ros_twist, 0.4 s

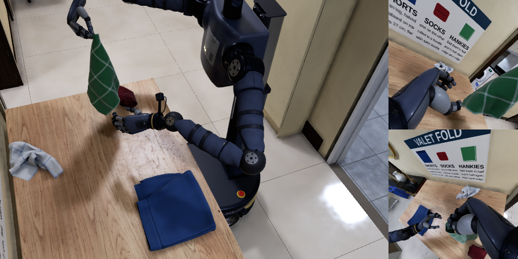R 577 -41 1247, -47 65 -60, 88 30 -37, 0, tips 14 43 124, 21 51 126, 2 50 126, -13 47 122, -28 49 109. L 515 138 1007, 32 -89 -34, -94 -34 0, 40, tips 15 -19 124, 21 -74 125, 4 -75 125, -12 -75 122, -27 -77 110. Base. Camera 628 1166 2046, -25 -62 -74, -95 31 6

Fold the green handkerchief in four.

right_twist: {linear: {x: 0.000, y: 0.000, z: 0.000}, angular: {x: 0.00, y: 0.00, z: 0.00}}
right_gripper: {position: 0.000}
right_thumb: {thumb_x: 0.000, thumb_y: 0.000, thumb_z: 0.000}
right_index: {index_x: 0.000, index_y: 0.000, index_z: 0.000}
right_middle: {middle_x: 0.000, middle_y: 0.000, middle_z: 0.000}
right_ring: {ring_x: 0.000, ring_y: 0.000, ring_z: 0.000}
right_little: {little_x: 0.000, little_y: 0.000, little_z: 0.000}
left_twist: {linear: {x: 0.000, y: 0.000, z: 0.000}, angular: {x: 0.00, y: 0.00, z: 0.00}}
left_gripper: {position: 0.040}
left_thumb: {thumb_x: 0.000, thumb_y: 0.000, thumb_z: 0.000}
left_index: {index_x: 0.000, index_y: 0.000, index_z: 0.000}
left_middle: {middle_x: 0.000, middle_y: 0.000, middle_z: 0.000}
left_ring: {ring_x: 0.000, ring_y: 0.000, ring_z: 0.000}
left_little: {little_x: 0.000, little_y: 0.000, little_z: 0.000}
cmd_vel: {linear: {x: 0.000, y: 0.000}, angular: {z: 0.000}}
